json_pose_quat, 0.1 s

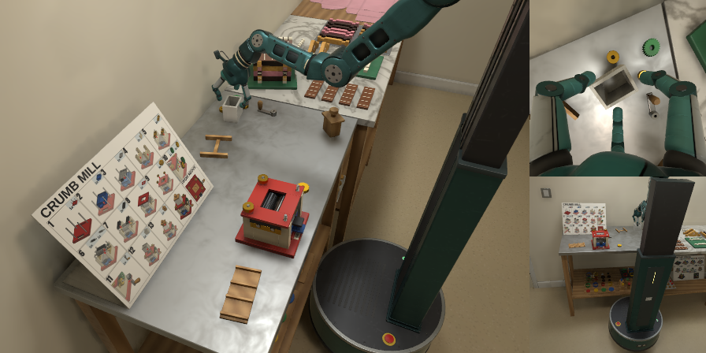R 655 -91 951, 25 -18 -95, -76 -65 -8, 75, tips 0 -46 153, 39 23 153, -40 23 153. Base. Camera 89 965 1700, 28 -67 -69, -92 -39 0
{"arm": {"position": [0.655, -0.091, 0.951], "rotation": [0.030, 0.895, -0.418, 0.155], "gripper": 0.075, "thumb": [0.000, -0.046, 0.153], "index": [0.039, 0.023, 0.153], "middle": [-0.040, 0.023, 0.153]}, "base": [0.000, 0.000, 0.000]}

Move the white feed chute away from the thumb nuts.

{"arm": {"position": [0.655, -0.091, 0.934], "rotation": [0.027, 0.894, -0.418, 0.158]}}
